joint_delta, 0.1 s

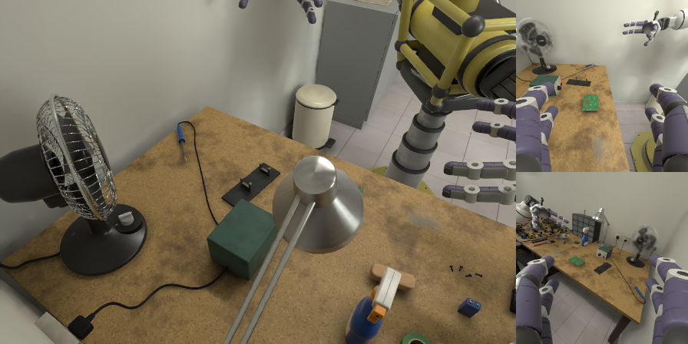R joints 146 41 -136 110 33 33 162, 671 -29 356, 14 96 -24, 98 -9 19, 202, tips 29 -117 235, 29 116 235, -29 116 235, -29 -116 235. L joints 127 133 -79 130 -40 74 -120, 342 600 275, 70 -63 -32, -65 -75 6, 202, tips 30 117 235, 29 -117 234, -29 -117 234, -29 117 234. Torso joints 358. Camera 825 1074 718, -5 -70 -72, -100 7 0

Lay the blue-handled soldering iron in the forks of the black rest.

L496497500503497495508500t500494500i500506500m500506500r500494500
